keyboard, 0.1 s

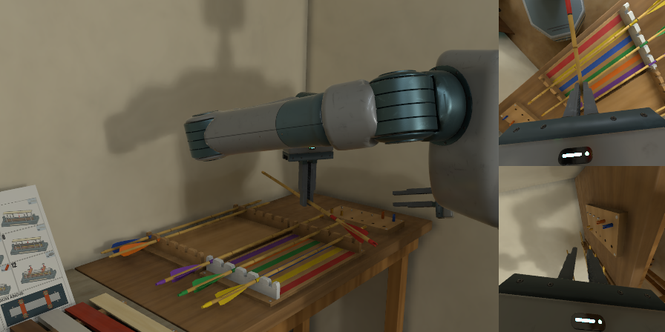R 473 478 1571, -88 18 44, -2 91 -41, 24. L 157 415 1341, 0 100 0, -95 0 -33, 7. Base. Camera 581, 0 23 97, 100 0 0

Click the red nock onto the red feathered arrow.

R> a1 f1 w2 L> f11 s13 e8 j1 x7
